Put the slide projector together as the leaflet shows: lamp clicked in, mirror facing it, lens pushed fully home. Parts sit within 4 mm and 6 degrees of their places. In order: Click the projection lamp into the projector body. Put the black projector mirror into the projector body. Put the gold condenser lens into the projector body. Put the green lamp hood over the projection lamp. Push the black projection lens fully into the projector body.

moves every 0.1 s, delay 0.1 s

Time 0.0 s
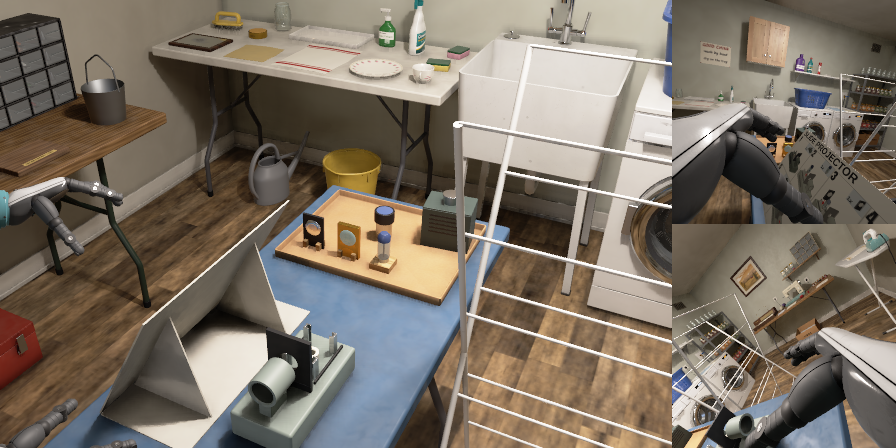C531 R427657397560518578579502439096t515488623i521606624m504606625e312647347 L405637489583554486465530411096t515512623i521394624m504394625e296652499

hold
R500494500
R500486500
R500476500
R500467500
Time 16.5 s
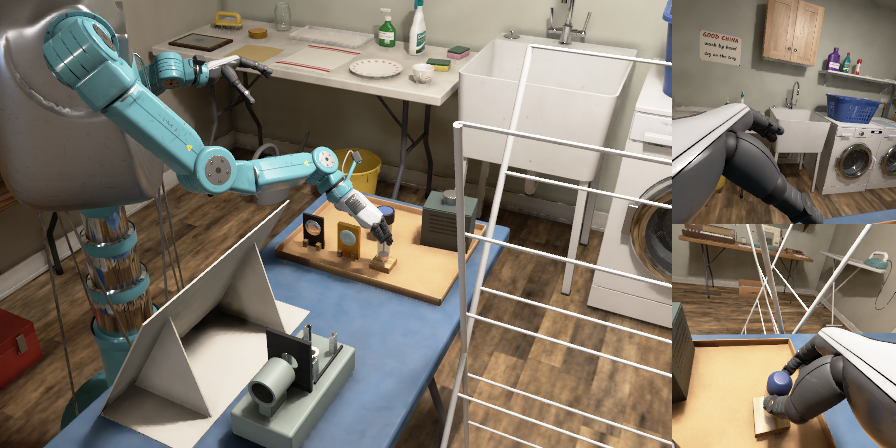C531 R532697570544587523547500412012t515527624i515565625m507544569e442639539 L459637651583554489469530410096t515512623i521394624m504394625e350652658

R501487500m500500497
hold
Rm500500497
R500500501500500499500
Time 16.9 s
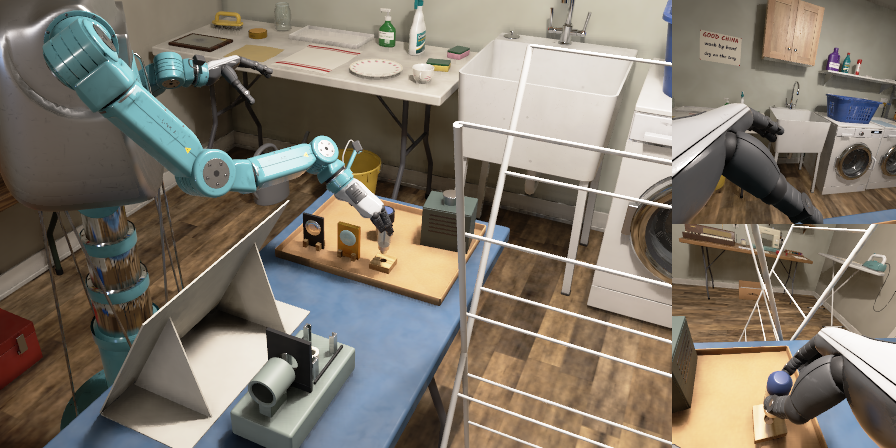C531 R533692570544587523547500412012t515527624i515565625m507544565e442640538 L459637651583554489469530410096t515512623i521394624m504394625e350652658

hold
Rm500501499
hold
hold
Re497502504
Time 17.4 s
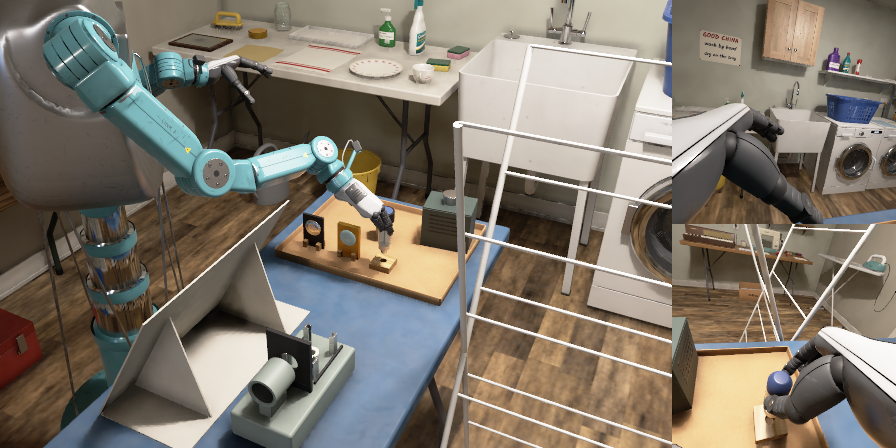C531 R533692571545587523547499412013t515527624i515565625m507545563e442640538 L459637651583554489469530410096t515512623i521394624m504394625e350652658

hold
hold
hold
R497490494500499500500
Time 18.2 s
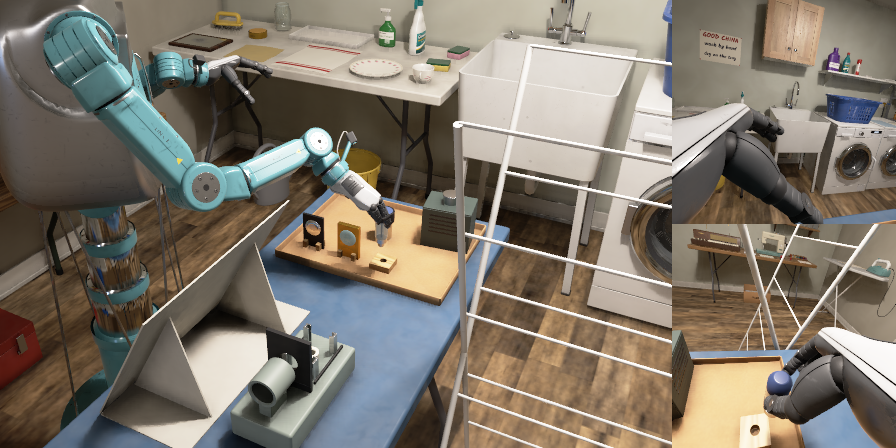C531 R530681564543586526552499414013t515527624i515565625m507545563e438643530 L459637651583554489469530410096t515512623i521394624m504394625e350652658

R482467458500489501500
R481472454500487501500
R480478451500485500500
R479484449500484500500
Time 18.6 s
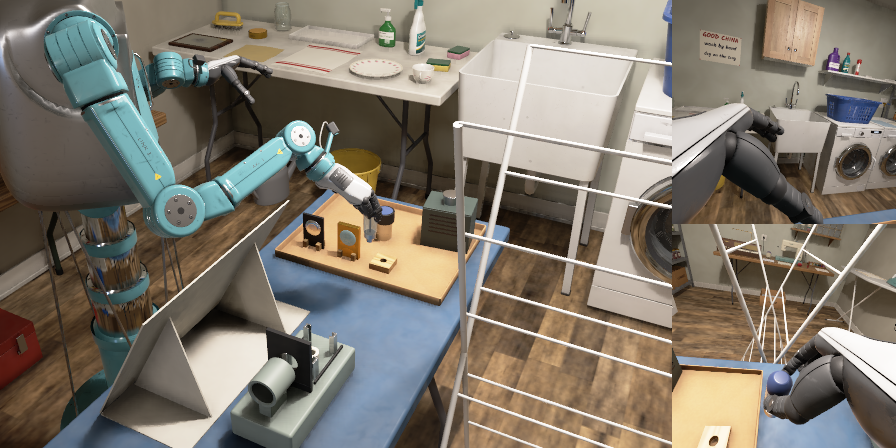C531 R522669546538587532566500424013t515527624i515565625m507545563e432644508 L459637651583554489468530410096t515512623i521394624m504394625e350652658

R479488449499483500500e473473431
R479492450499482500500
R480495450500481501500
R480499452500480501500
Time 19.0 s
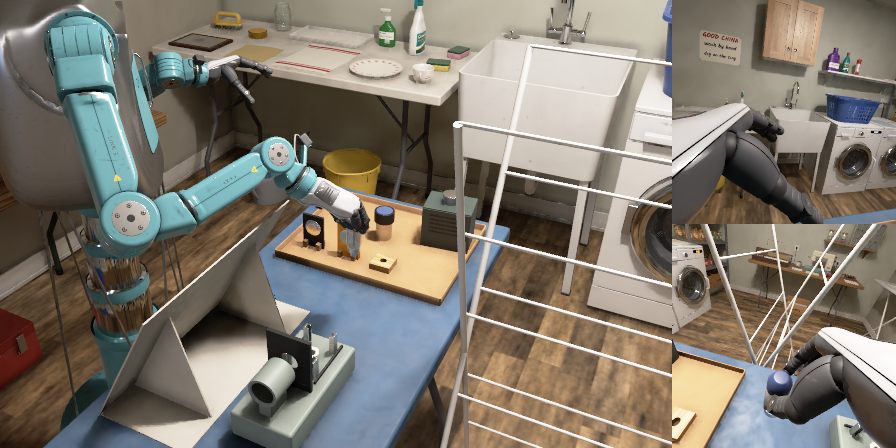C531 R512664526529587540582499443013t515527624i515565625m507545563e420634480 L459637651583554489468530410096t515512623i521394624m504394625e349652658

R481500454500480500500
R482503457500480500500
R484504461501481501500e492443472
R488504468501484501500e498453482
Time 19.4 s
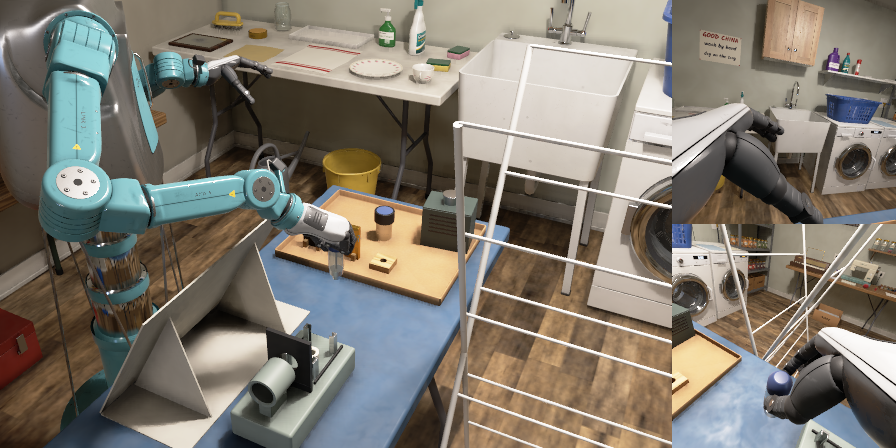C531 R503665507516587546595499470013t515527624i515565625m507545563e410610460 L459637651583554489468530410096t515512623i521394624m504394625e349652658

R491504475500487500500e504464490
R491504479500488500500e505472494
R491505479500489500500e501486497
R492505478499490500500
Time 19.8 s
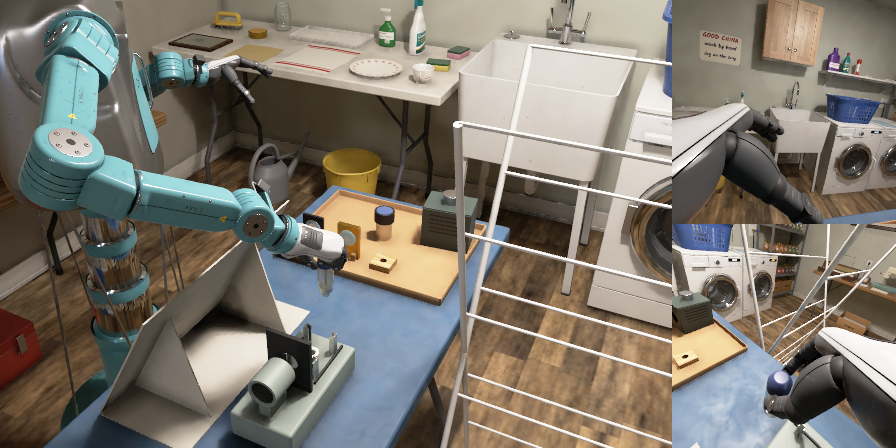C531 R499667497506587549599499489013t515527624i515565625m507545563e410594454 L459637651583554489469530410096t515512623i521394624m504394625e350652658

R492505478499489500500
R491506479500487500500e486531506
R489509476500483500500
R489512474500481500500
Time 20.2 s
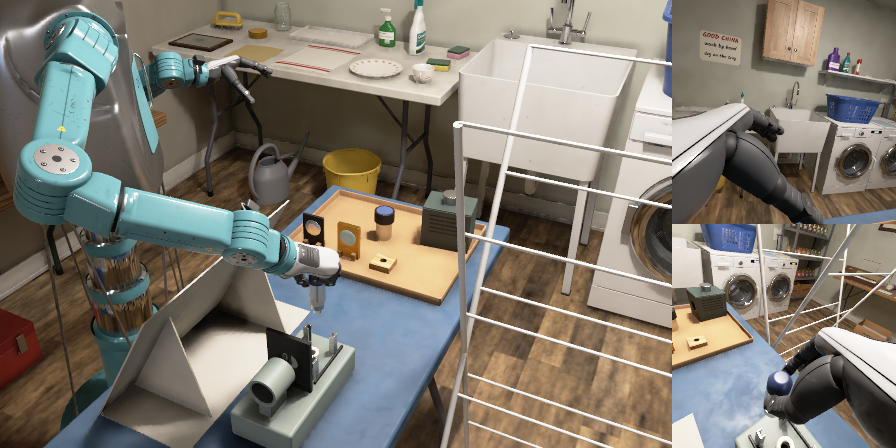C531 R495669487498587549600499505013t515527624i515565625m507545563e406600455 L459637651583554489469530410096t515512623i521394624m504394625e350652658

R490516477500483500500
R493520483500487500500
R496522491500493500500
R498519496
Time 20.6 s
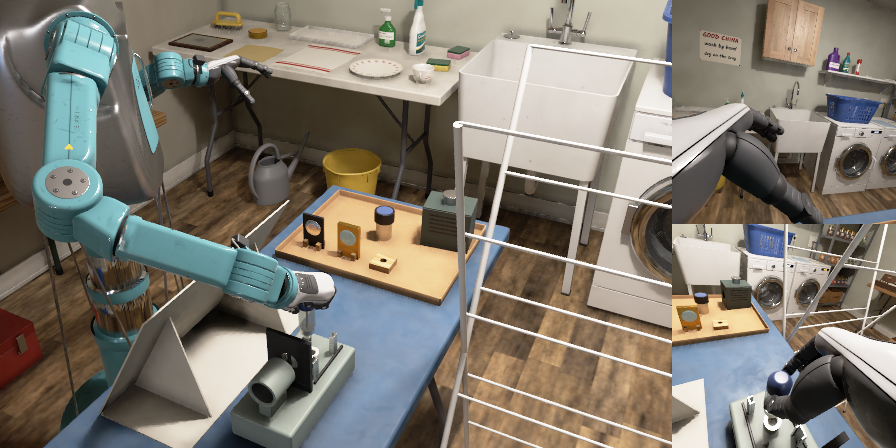C531 R491676479488587548596499527013t515527624i515565625m507545563e408610459 L459637651583554489469530410096t515512623i521394624m504394625e350652658

R499511499
hold
hold
R500500500
hold
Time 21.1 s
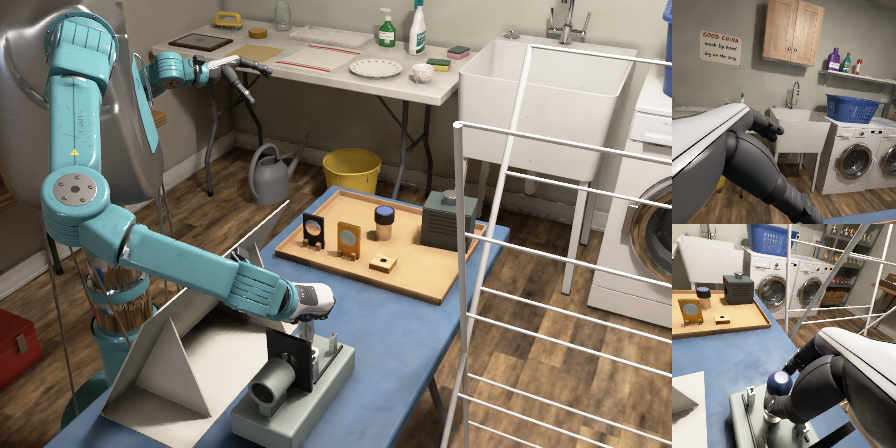C531 R490680478487587547596499528013t515527624i515565625m507545563e410614461 L459637651583554489469530410096t515512623i521394624m504394625e350652658

R500500499500499500500
hold
R500500499
hold
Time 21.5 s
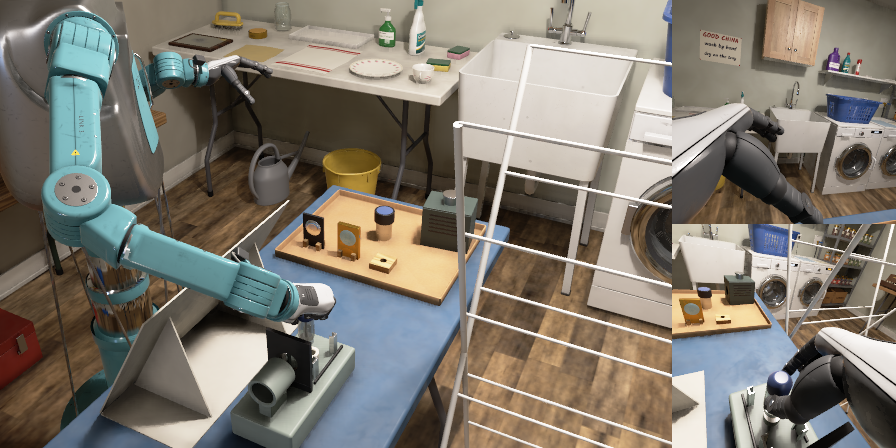C531 R490680478487587547596499528013t515527624i515565625m507545563e410614461 L459637651583554489469530410096t515512623i521394624m504394625e350652658

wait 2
R501501500
R503502500
R504503500
R504504500
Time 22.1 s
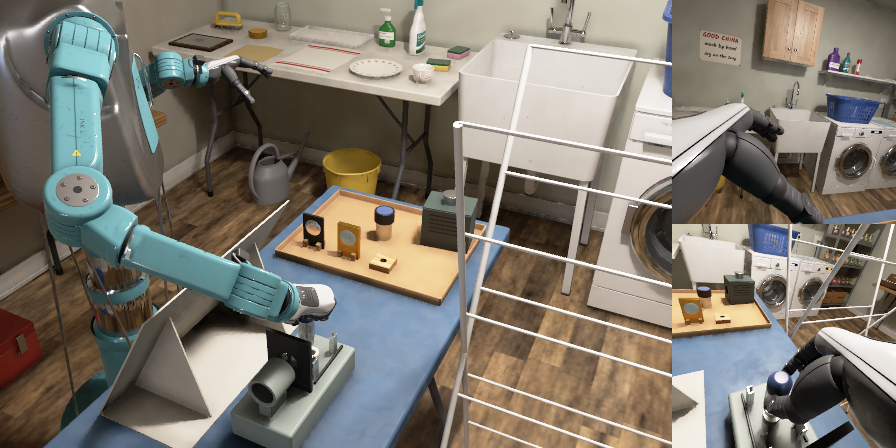C531 R491681478487587547596499528013t515527624i515565625m507545563e411614462 L459637651583554489469530410096t515512623i521394624m504394625e350652658

R502505500
R501505500
R500505500
R500505500
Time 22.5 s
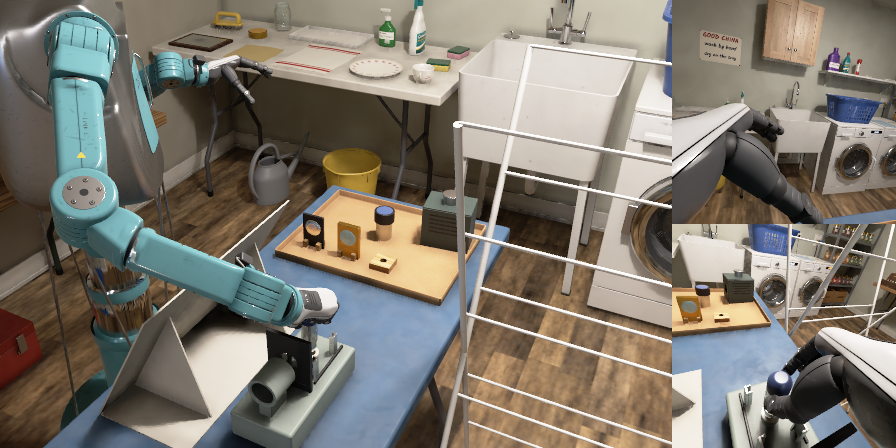C531 R492682478487587547596499528013t515527624i515565625m507545563e412616463 L459637651583554489469530410096t515512623i521394624m504394625e350652658

R500506500
R500506500
R500506500
R500506500
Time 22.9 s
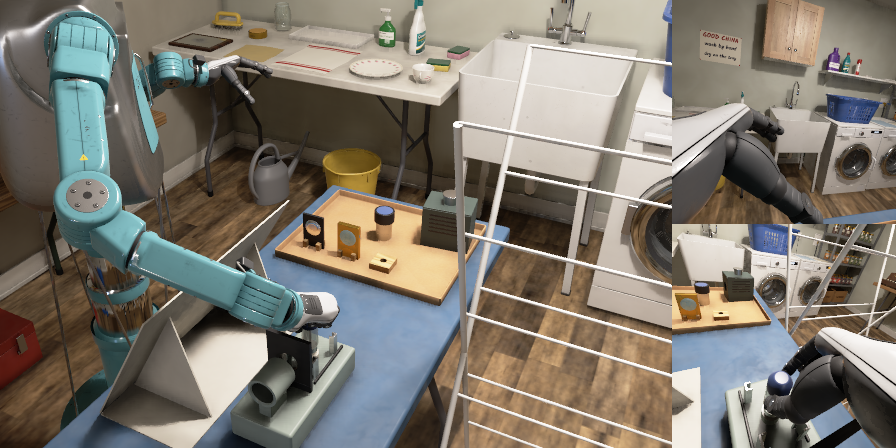C531 R492685478487587547596499528013t515527624i515566625m507545563e413617464 L459637651583554489469530410096t515512623i521394624m504394625e350652658

R499504500
hold
hold
R500501500
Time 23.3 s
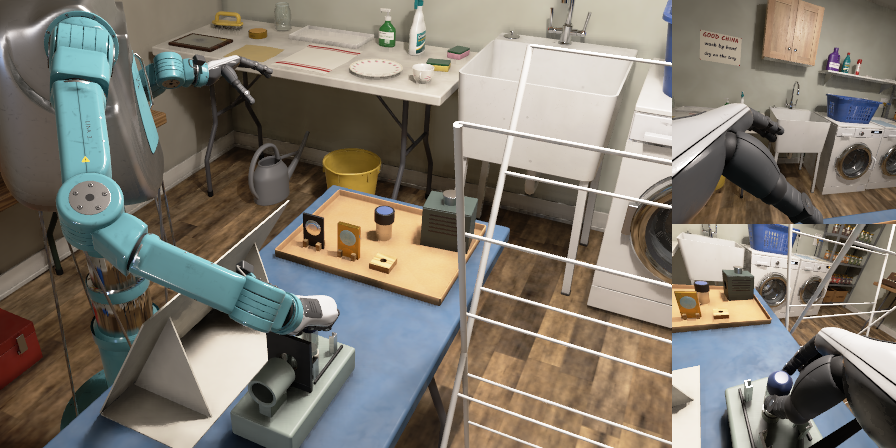C531 R492686478487587547596499528013t515527624i515566625m507545563e413618465 L459637651583554489469530410096t515512623i521394624m504394625e350652658

R500503500
R500505500
R499506499
R499508499
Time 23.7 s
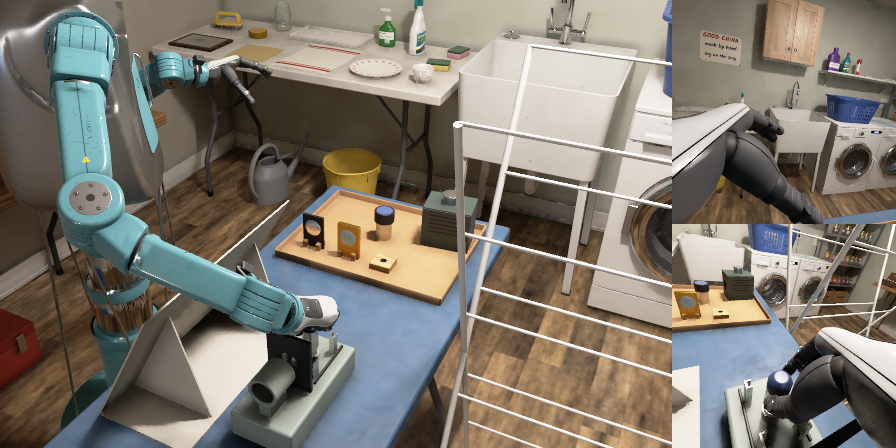C531 R492686478487587547596499528013t515527624i515565625m507545563e414619465 L459637651583554489469530410096t515512623i521394624m504394625e350652658

R499510500
R498512500
R498514500
R498515500
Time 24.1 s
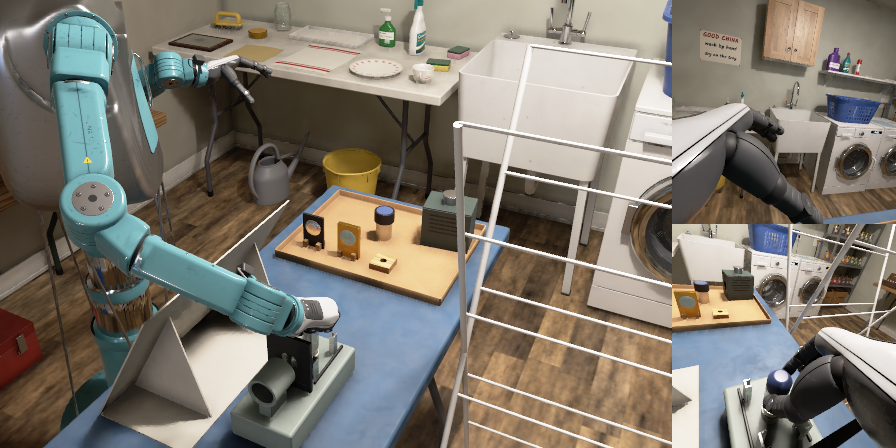C531 R492687478488587548596498528012t517527624i515565625m507545563e414619465 L458637651583554489469530410096t515512623i521394624m504394625e350652658

R501501499500500500500
hold
hold
hold
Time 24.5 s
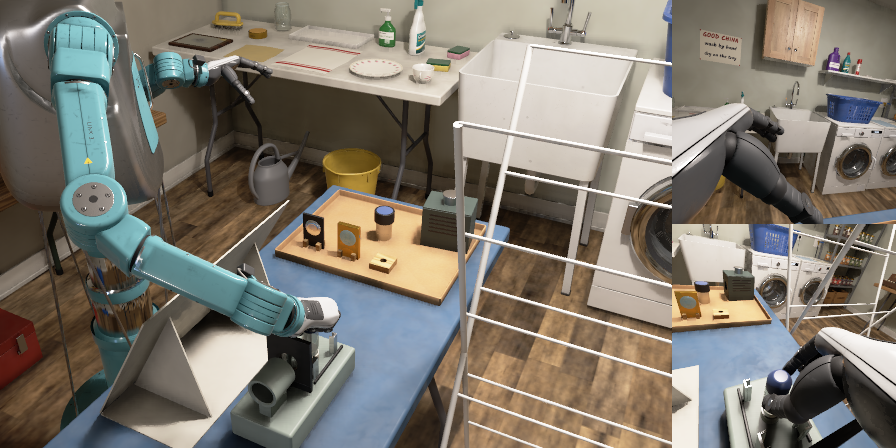C531 R493687478487587548596498529013t517527624i515565625m507545563e414620466 L459637651583554489469530410096t515512623i521394624m504394625e350652658

hold
hold
R501499499
R501497499
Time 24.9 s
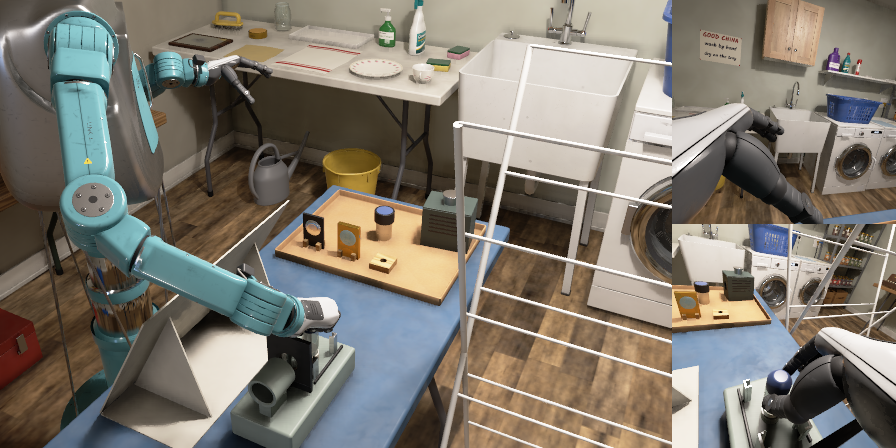C531 R493687478488587548596498529013t517527624i515565625m507545563e414620466 L459637651583554489469530410096t515512623i521394624m504394625e350652658

R501495499
R501494499
R502494499
R502494499
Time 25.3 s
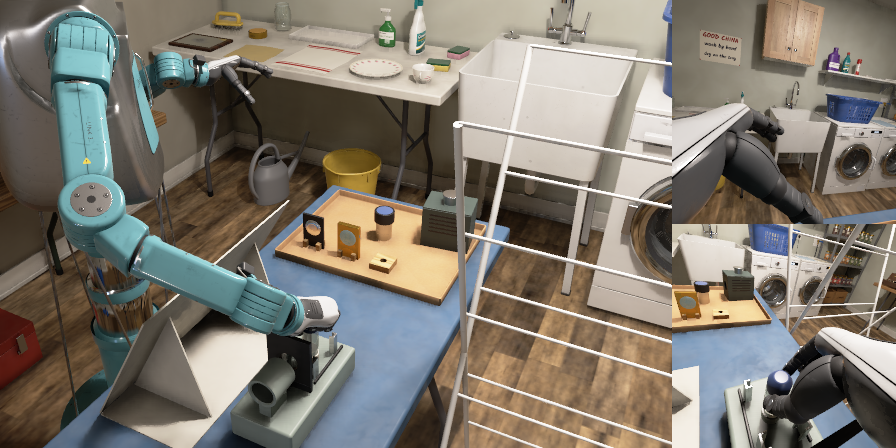C531 R492687478487587548596498529013t516527624i515565625m507545563e413619465 L459637651583554489469530410096t515512623i521394624m504394625e350652658

Rt503526491
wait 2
R499499500500500500500
hold
R500499500
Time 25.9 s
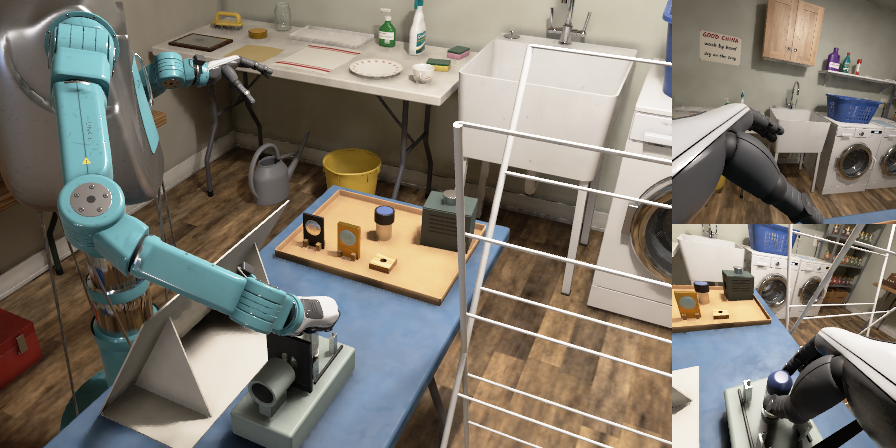C531 R492687478488587548596498528013t516527624i515565625m507545563e413619465 L459637651583554489469530410096t515512623i521394624m504394625e350652658

R500499500
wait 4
R500500500
hold
hold
hold
Rt503521493i504480493
Rt501508498i501492498
Rt500499500i499500500
Ri499501500
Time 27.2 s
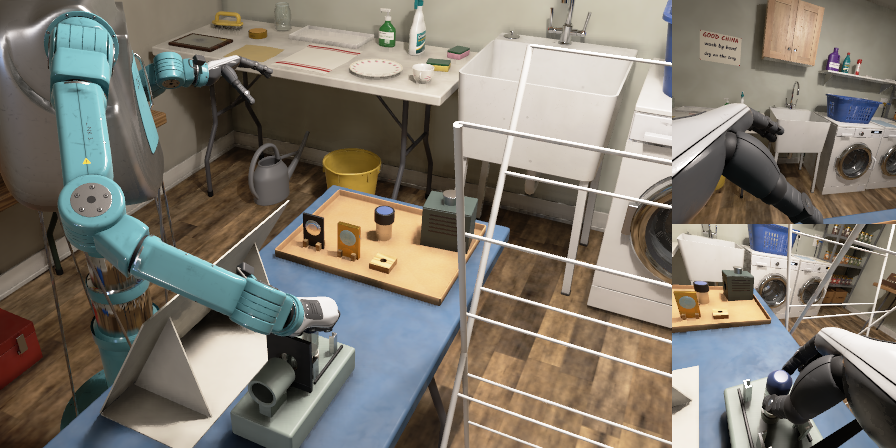C531 R492687478488587548596498528015t516526624i515566625m507545563e414619465 L459637651583554489469530410096t515512623i521394624m504394625e350652658

Rt500499500i500502500
Rt500499500i500502500
Rt500495500i500505500m500500501
Rt499492500i500508500m500499505
Rm500499506
Rt499497500m499500506
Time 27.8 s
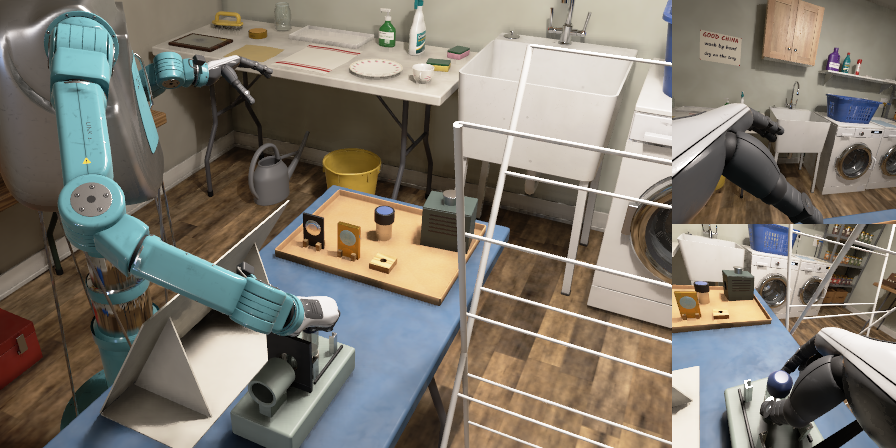C531 R492687478487587548596498528025t516519624i515574625m507544566e414619465 L459637651583554489469530410096t515512623i521394624m504394625e350652658

Rm499500506
Rm500500505
R500498500
R501488500m500500502
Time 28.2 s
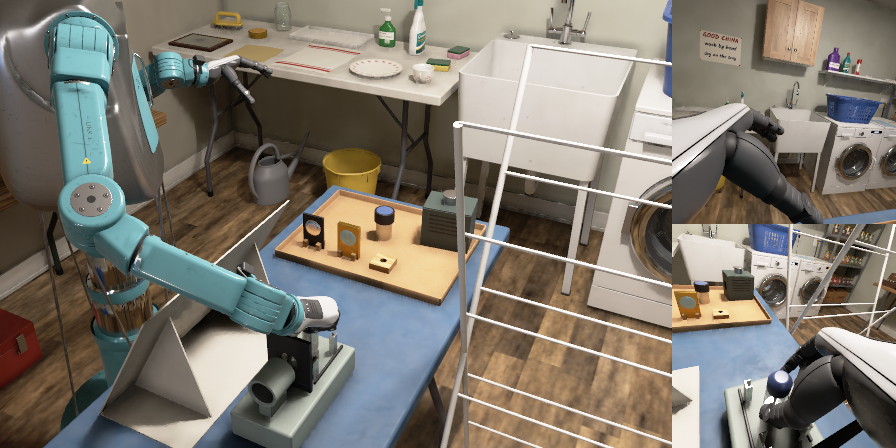C531 R492687478487587548596498528028t515517624i515576625m506544573e414619465 L459637651583554489469530410096t515512623i521394624m504394625e350652658

R503476500500499499500t500498500i500502500
R506470507499494499500t500493500i500508500
R508472515497490499500t500487500i500513500
R512477522495486498500
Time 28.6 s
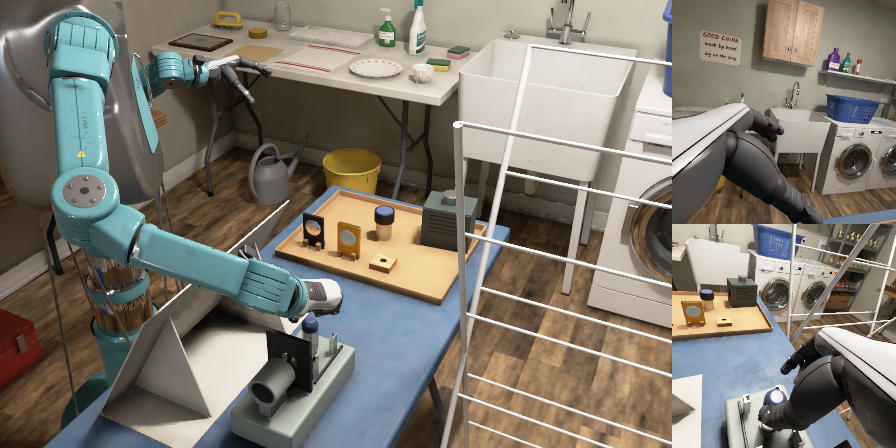C531 R494677480486588546594498534034t515513624i515581626m506544574e413615462 L459637651583554489469530410096t515512623i521394624m504394625e350652658

R514483527495483497500t500494500
R514487530495481496500
R513489531495481496500
R512491532495481496500
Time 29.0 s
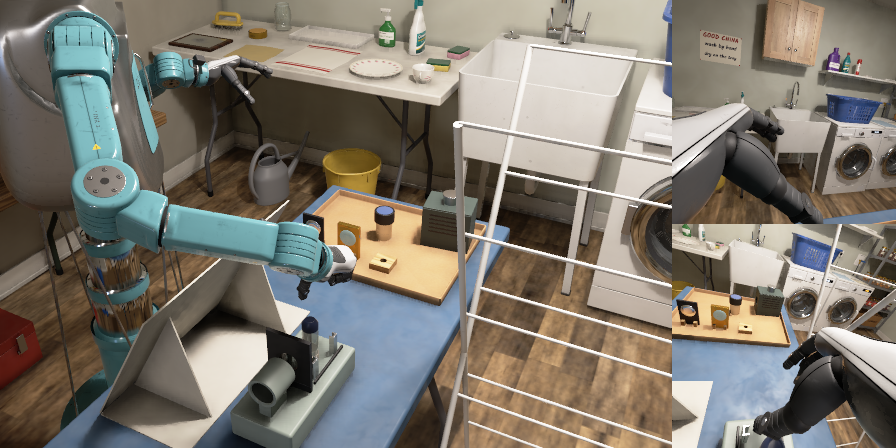C531 R499671491480592534583497556047t515504624i515589625m506544574e420612463 L459637651583554489469530410096t515512623i521394624m504394625e350652658

R511493533495481496500
R510495534495482496500
R509496534495482496500
R508497534495481496500
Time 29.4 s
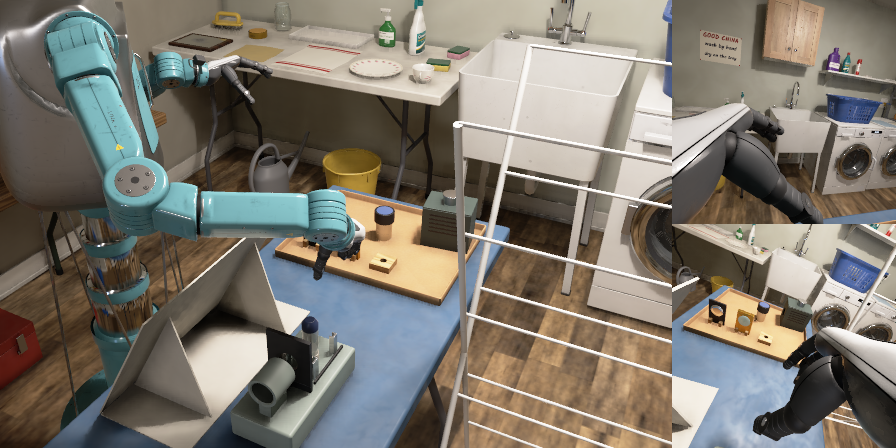C531 R504668504478595521565498576047t515504625i515589625m506544574e430614468 L459637651583554489469530410096t515512623i521394624m504394625e350652658

R507499535496481495500
R505500535496482495500
R504501535496482495500
R503501535496481495500
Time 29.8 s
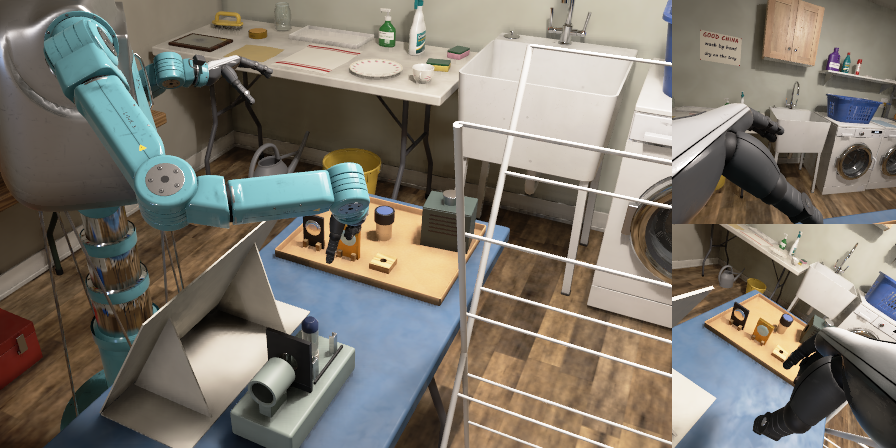C531 R507668518480598509542500591047t515504625i515589625m506544574e439617476 L459637651583554489469530410096t515512623i521394624m504394625e350652658

R503502536496481495500
R502503535496482495500
R500504535496482495500
R498504535496481494500
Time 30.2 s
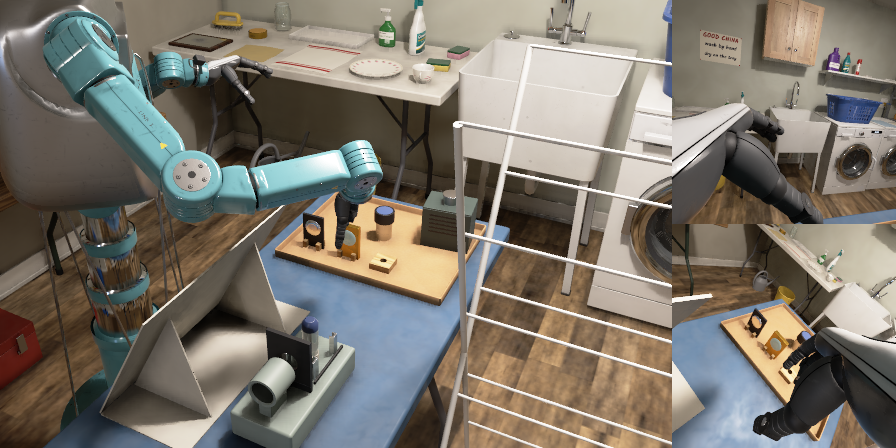C531 R508669532486599498516504599047t515504625i515589625m506544574e446619486 L459637651583554489469530410096t515512623i521394624m504394625e350652658

R497504535497481494500
R496505534497481494500
R496505534497482494500
R495505534497482494500
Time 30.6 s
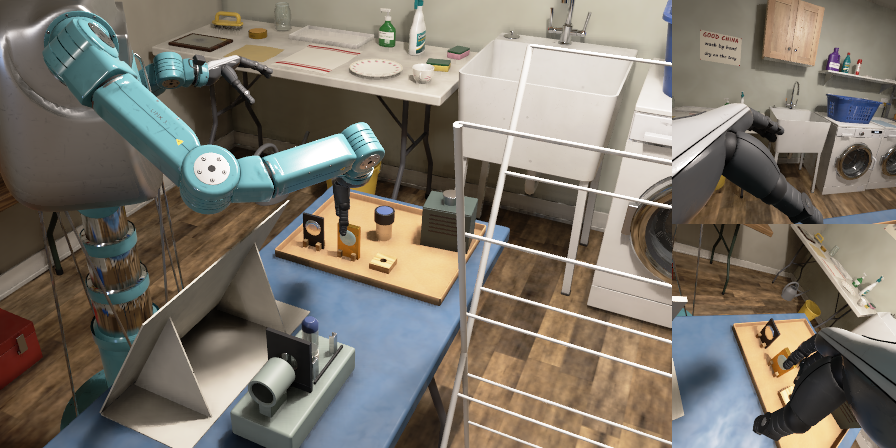C531 R507671547496599490489509599047t515504625i515589625m506544574e452621495 L459637651583554489469530410096t515512623i521394624m504394625e350652658

R493506534497481494500
R492506533498481494500
R491507533498482494500
R490507532498482494500
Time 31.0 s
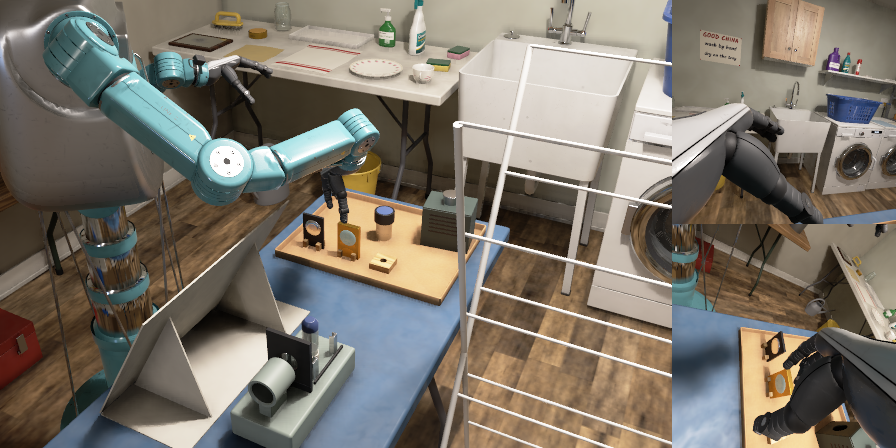C531 R505673560508599487464515592047t515504625i515589625m506544574e455623504 L459637651583554489469530410096t515512623i521394624m504394625e350652658

R489507532498481494500
R488506531498481494500
R486506531499482494500
R484506530499482494500e502501516
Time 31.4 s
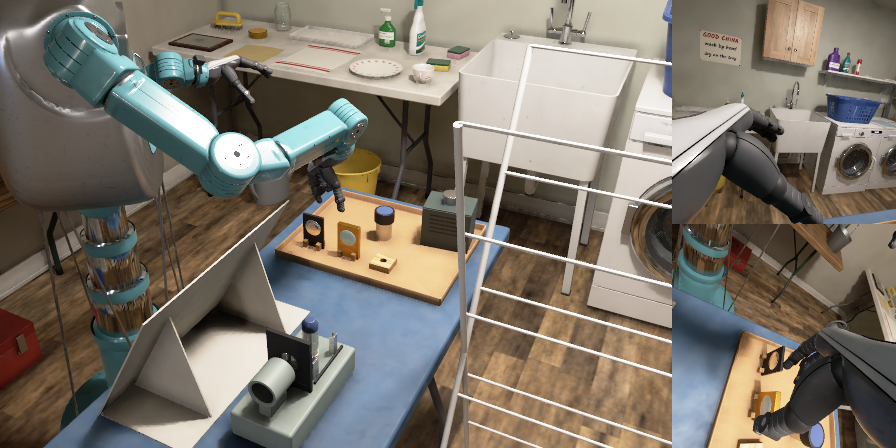C531 R501676574520597488442522579047t515504625i515589625m506544574e457624513 L459637651583554489469530410096t515512623i521394624m504394625e350652658

R483506529499481494500
R482506528499481493500
R480506526499482493500
R482509522500484495500
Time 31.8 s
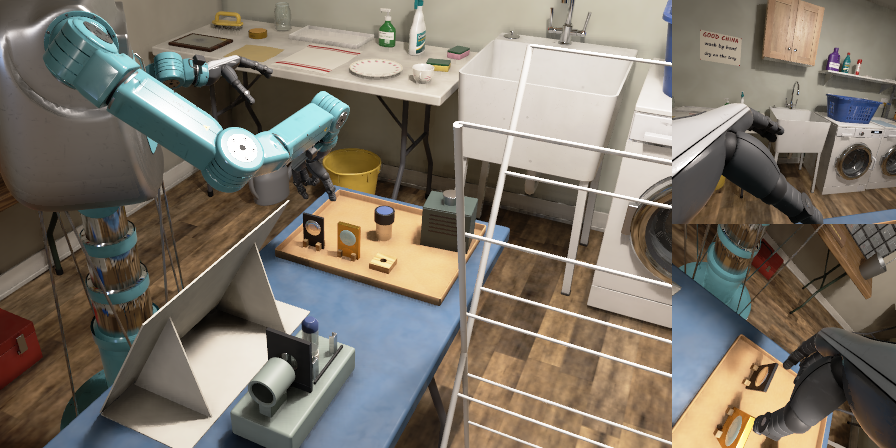C531 R494679586532594493426530560047t515504625i515589625m506544574e458625520 L459637651583554489469530410096t515512623i521394624m504394625e350652658

R486514518500487496500
R493518511500492497500
R499519505500496499500
R502513501
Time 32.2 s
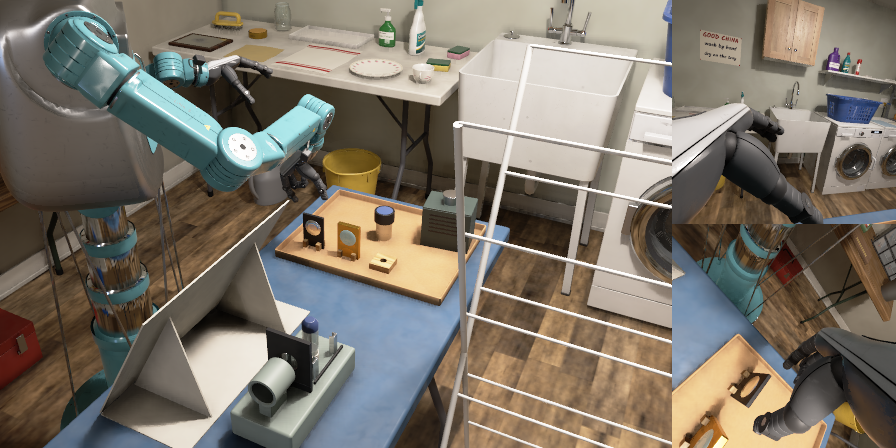C531 R490685593538592498419534547047t515504625i515589625m506544574e457627525 L459637651583554489469530410096t515512623i521394624m504394625e350652658

R501505500500500500500
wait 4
R500500501
hold
hold
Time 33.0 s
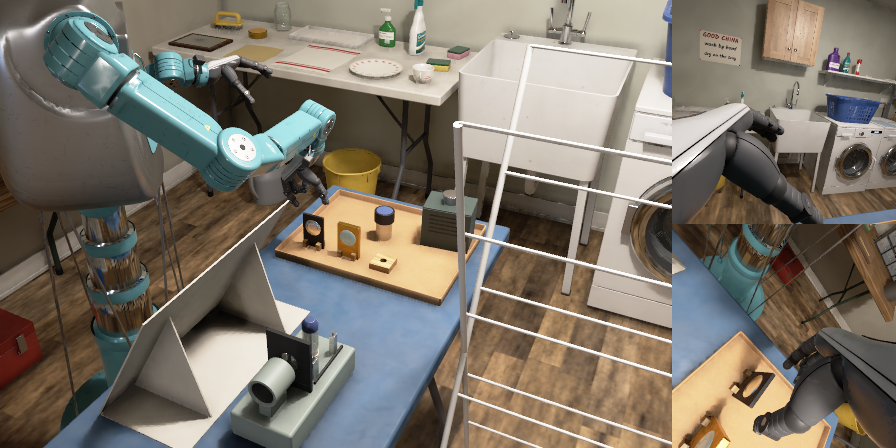C531 R490687593538592498419534547047t515504625i515589625m506544574e456627527 L459637651583554489469530410096t515512623i521394624m504394625e350652658

hold
R501508499500499500500
R502517498
R502524497500499500500
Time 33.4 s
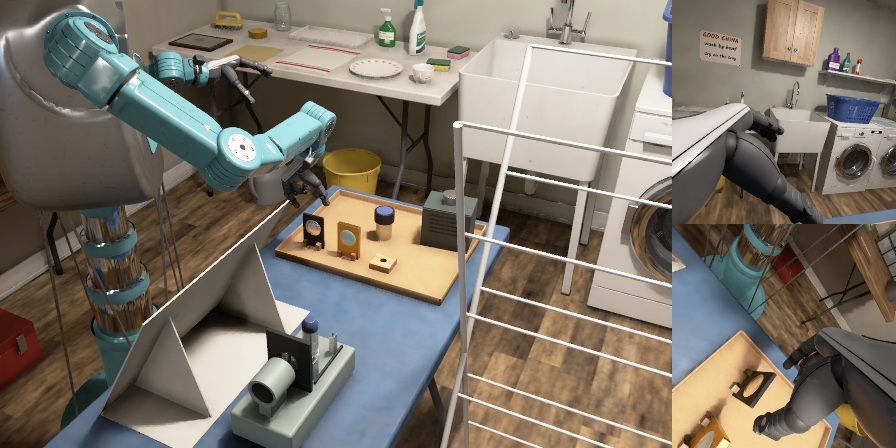C531 R490689593538593499418534546047t515504625i515589625m506544574e456628527 L459637651583554489469530410096t515512623i521394624m504394625e350652658

R502526497
R503523499
R503516500
R501508500
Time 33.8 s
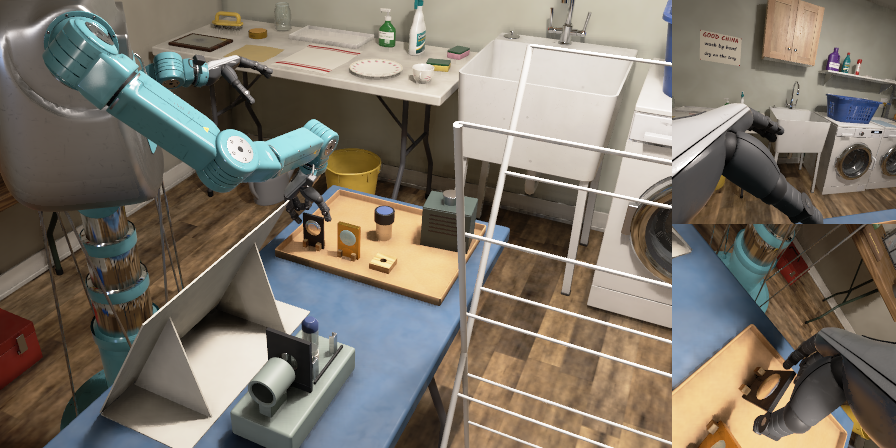C531 R492699592538593499418534546047t515504625i515589625m506544574e454630530 L459637651583554489469530410096t515512623i521394624m504394625e350652658

R500503500
hold
Rt500502500i500498500
Rt500504500i500495500
Rt500504500
Rt500504500i500495500
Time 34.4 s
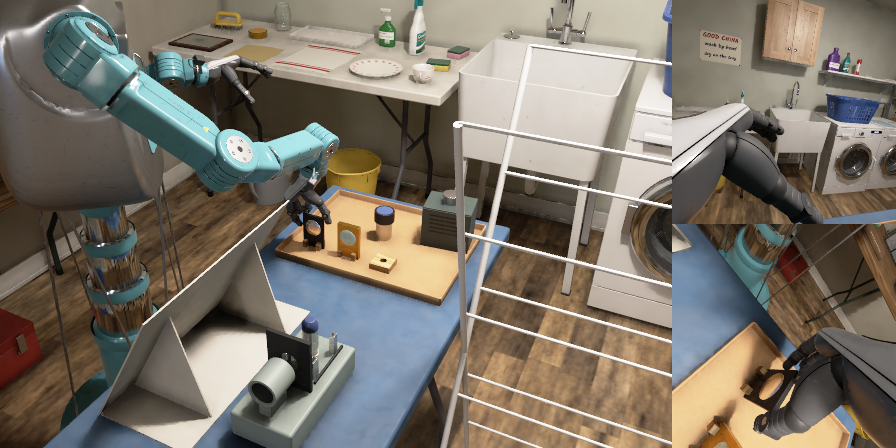C531 R492700592538592499418534546044t515506625i515587625m506544574e454630531 L459637651583554489469530410096t515512623i521394624m504394625e350652658

Rt500504500i500495500
Ri501500500
Rt500499500i500499500
Rt500504500i500495500m500500499
Rt501509500i501490500m500500497
Rt501512499i501488499
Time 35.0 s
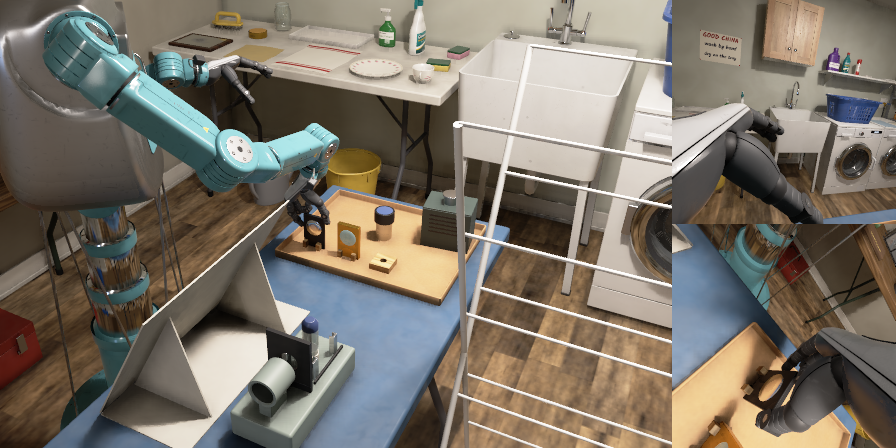C531 R492700592538592499418534546038t515510625i515583625m506544574e454630531 L459637651583554489469530410096t515512623i521394624m504394625e350652658

R500499501m500500497
R500492500t500512499i501487499m500500497
R500484500m500500497
R501479500m500500497
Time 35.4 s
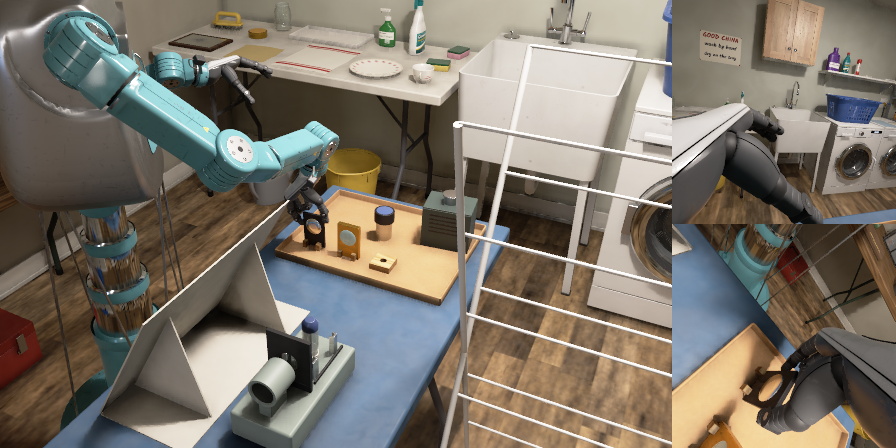C531 R492698592538592499418534546036t515512624i515582625m506544569e454630530 L459637651583554489469530410096t515512623i521394624m504394625e350652658

R500480500m500500497
R500487500
Rt501511499m500500497
hold
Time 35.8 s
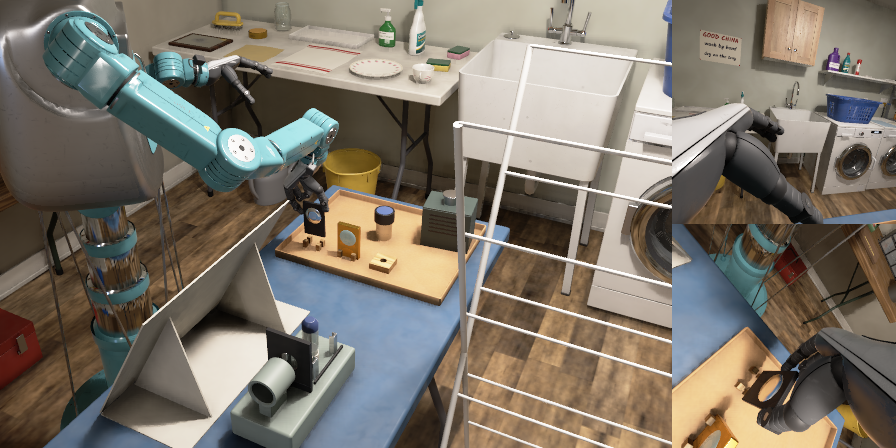C531 R492691592538592499418534546036t515512624i515582626m506544566e455628528 L459637651583554489469530410096t515512623i521394624m504394625e350652658

hold
R501489500m500501498
R502477498
R506465492
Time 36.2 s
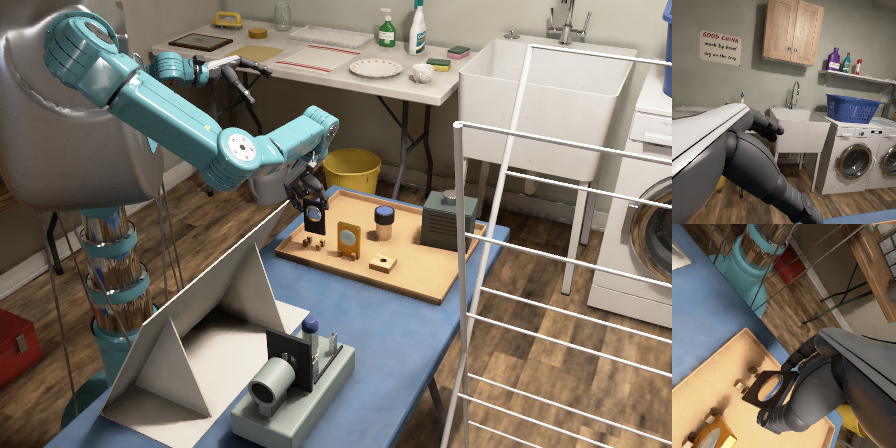C531 R492688592538592499418534546036t515512624i515582626m506545563e456628527 L459637651583554489469530410096t515512623i521394624m504394625e350652658

R511460485
R518459476
R521463469500500501500
R523468462
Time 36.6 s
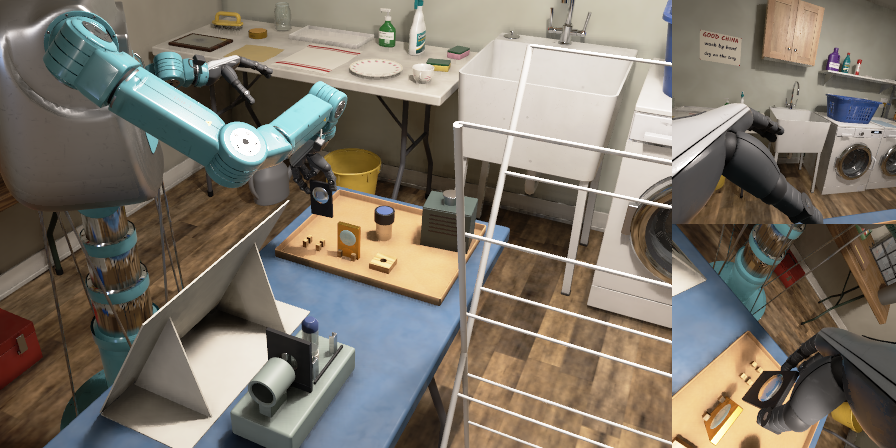C531 R497672584538592499418534546036t515512624i515582626m506545563e460623521 L459637651583554489469530410096t515512623i521394624m504394625e350652658

R522473458
R520479453500500501500
R518484450
R516490448
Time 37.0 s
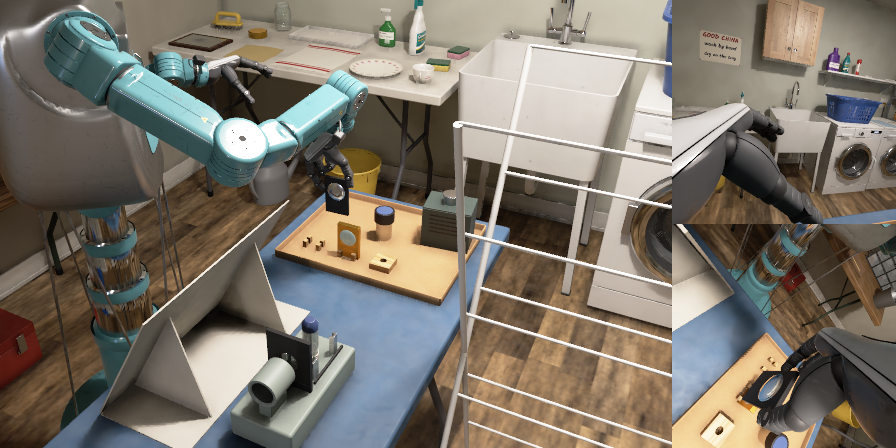C531 R506662566537593500418533546036t515512624i515582626m506545563e462616510 L459637651583554489469530410096t515512623i521394624m504394625e350652658

R513494446
R509498445500500501500
R506500444
R502503444
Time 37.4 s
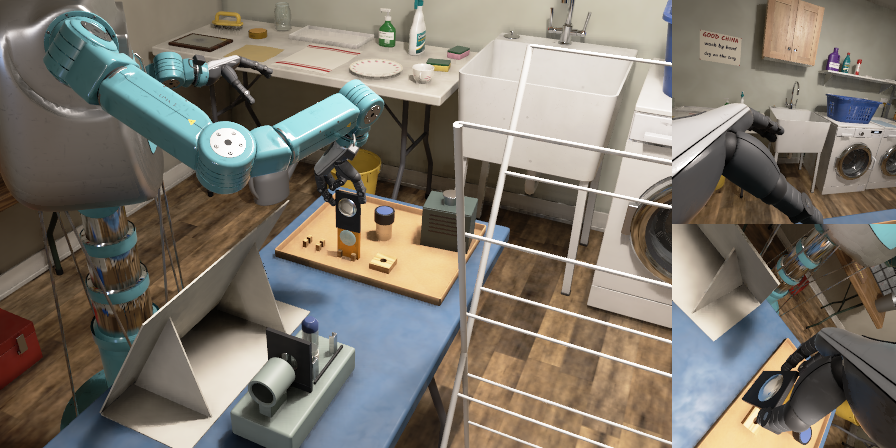C531 R510660543536593500417532546036t515512624i515582626m506545563e459612497 L459637651583554489469530410096t515512623i521394624m504394625e350652658

R499505444500500500500
R496506445
R493507445500499501500e482489470
R489508446
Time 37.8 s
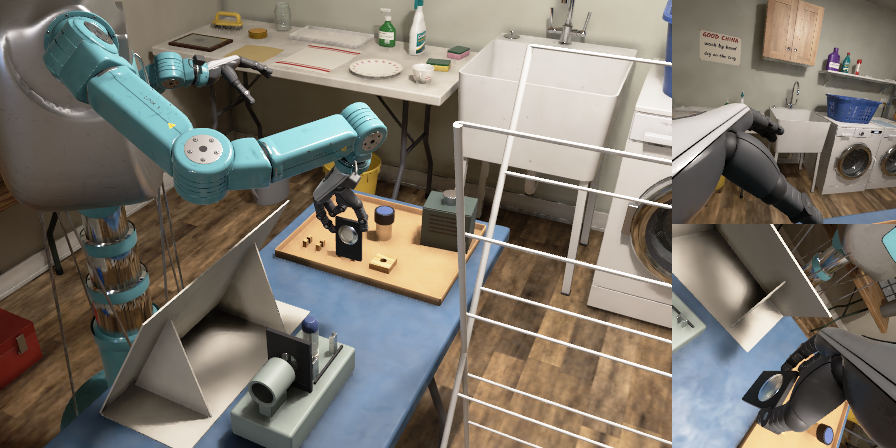C531 R509662520536593501417532546036t515512624i515582626m506545563e452610484 L459637651583554489468530410096t515512623i521394624m504394625e350652658

R485508447
R481507448
R478507450
R479510459501500501500
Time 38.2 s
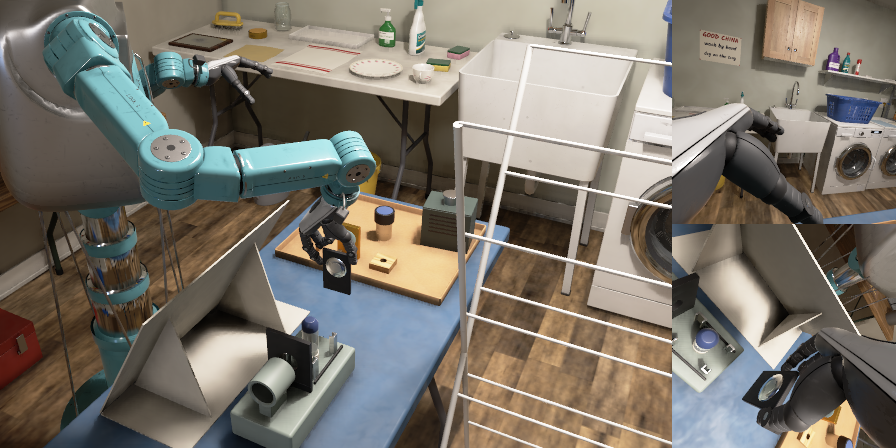C531 R502665498536593501417531545036t515512624i515582626m506545563e443605472 L459637651583554489468530410096t515512623i521394624m504394625e350652658

R482514469
R488518482
R494519492
R498512498
